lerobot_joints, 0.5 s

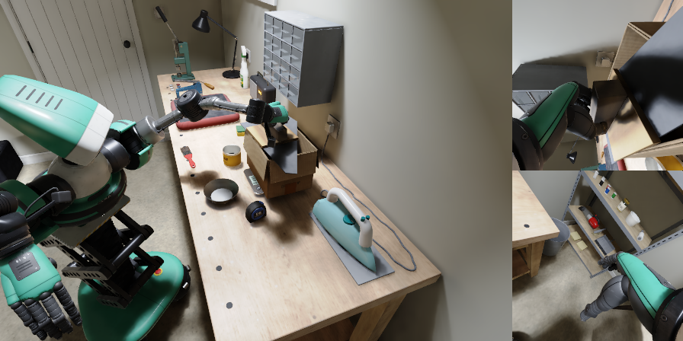R joints 100 70 -39 117 -106 114 -127, 469 -329 205, 0 0 -100, 94 -34 0, 96, tips 15 -12 123, 21 106 124, 4 106 125, -13 107 122, -28 104 102. L joints 141 35 -115 61 52 -113 36, 594 450 250, -46 55 -70, -66 -74 -14, 30, tips 14 -22 124, 21 -67 125, 4 -68 126, -12 -68 122, -28 -65 109. Torso joints 139. Camera 934 -420 749, -34 72 -61, 90 43 0
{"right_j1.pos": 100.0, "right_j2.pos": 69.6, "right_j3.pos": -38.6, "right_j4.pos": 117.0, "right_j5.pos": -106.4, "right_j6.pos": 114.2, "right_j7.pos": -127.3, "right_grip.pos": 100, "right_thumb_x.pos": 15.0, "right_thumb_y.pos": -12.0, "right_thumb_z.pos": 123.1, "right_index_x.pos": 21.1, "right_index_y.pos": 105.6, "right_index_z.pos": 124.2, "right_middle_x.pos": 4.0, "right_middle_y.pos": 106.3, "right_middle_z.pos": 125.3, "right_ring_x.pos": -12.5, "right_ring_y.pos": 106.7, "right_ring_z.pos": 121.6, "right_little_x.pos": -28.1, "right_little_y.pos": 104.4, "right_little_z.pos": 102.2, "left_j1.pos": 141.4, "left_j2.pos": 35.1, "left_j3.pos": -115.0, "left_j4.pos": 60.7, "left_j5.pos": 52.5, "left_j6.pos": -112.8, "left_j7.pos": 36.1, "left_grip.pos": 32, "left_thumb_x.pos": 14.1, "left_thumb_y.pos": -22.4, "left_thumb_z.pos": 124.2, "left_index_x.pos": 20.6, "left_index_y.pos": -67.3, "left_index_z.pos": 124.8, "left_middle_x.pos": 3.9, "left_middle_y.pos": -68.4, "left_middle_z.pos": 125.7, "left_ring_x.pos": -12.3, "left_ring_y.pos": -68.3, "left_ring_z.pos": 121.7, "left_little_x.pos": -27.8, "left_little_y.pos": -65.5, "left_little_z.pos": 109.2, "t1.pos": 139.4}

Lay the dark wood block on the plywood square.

{"right_j1.pos": 100.0, "right_j2.pos": 69.5, "right_j3.pos": -38.6, "right_j4.pos": 117.0, "right_j5.pos": -106.5, "right_j6.pos": 114.3, "right_j7.pos": -127.3, "right_grip.pos": 100, "right_thumb_x.pos": 14.9, "right_thumb_y.pos": -12.0, "right_thumb_z.pos": 123.1, "right_index_x.pos": 21.1, "right_index_y.pos": 105.6, "right_index_z.pos": 124.3, "right_middle_x.pos": 3.9, "right_middle_y.pos": 106.3, "right_middle_z.pos": 125.3, "right_ring_x.pos": -12.6, "right_ring_y.pos": 106.7, "right_ring_z.pos": 121.6, "right_little_x.pos": -28.2, "right_little_y.pos": 104.3, "right_little_z.pos": 102.2, "left_j1.pos": 140.6, "left_j2.pos": 36.0, "left_j3.pos": -114.8, "left_j4.pos": 62.2, "left_j5.pos": 52.3, "left_j6.pos": -112.9, "left_j7.pos": 37.4, "left_grip.pos": 16, "left_thumb_x.pos": 15.1, "left_thumb_y.pos": -50.4, "left_thumb_z.pos": 116.2, "left_index_x.pos": 20.0, "left_index_y.pos": -53.0, "left_index_z.pos": 120.9, "left_middle_x.pos": 3.8, "left_middle_y.pos": -59.5, "left_middle_z.pos": 122.2, "left_ring_x.pos": -12.6, "left_ring_y.pos": -65.0, "left_ring_z.pos": 120.9, "left_little_x.pos": -27.7, "left_little_y.pos": -64.9, "left_little_z.pos": 109.1, "t1.pos": 139.4}
